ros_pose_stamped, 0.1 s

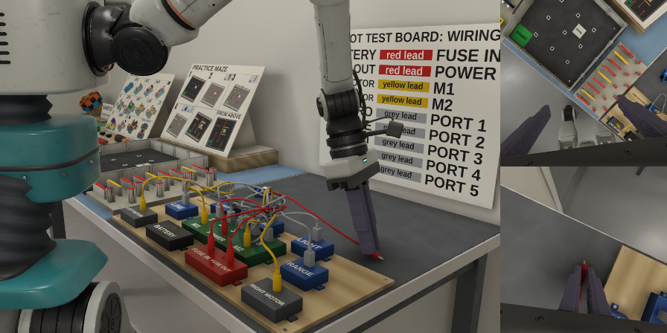R 55 -625 24, -15 -23 -96, -85 53 0, 10. L 439 -43 330, 0 0 -100, 0 -100 0, 128. Base. Camera -709 -447 364, 97 4 -25, 4 -100 0
right_pose: {position: {x: 0.0554, y: -0.6245, z: 0.0243}, orientation: {x: 0.480, y: -0.866, z: 0.067, w: 0.123}}
right_gripper: {position: 0.0103}
left_pose: {position: {x: 0.4389, y: -0.0427, z: 0.3301}, orientation: {x: 1.000, y: 0.001, z: 0.000, w: 0.000}}
left_gripper: {position: 0.1280}
base: {forward: 0.0000, left: 0.0000, turn_left: 0.000}

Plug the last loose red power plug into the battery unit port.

right_pose: {position: {x: 0.0549, y: -0.6247, z: 0.0263}, orientation: {x: 0.481, y: -0.866, z: 0.064, w: 0.119}}
right_gripper: {position: 0.0004}
